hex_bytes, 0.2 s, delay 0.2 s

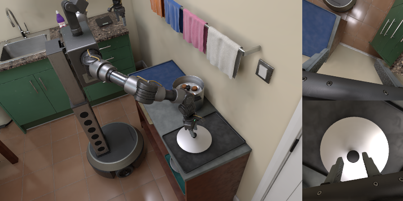R 129 1104 834, 19 98 -8, -41 0 -91, 46. L -338 763 1741, 0 100 0, -53 0 85, 110. Base. Camera 1184, -9 69 72, 99 12 0

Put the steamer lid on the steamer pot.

7F27FE852800800800960800800800800800800000800800800
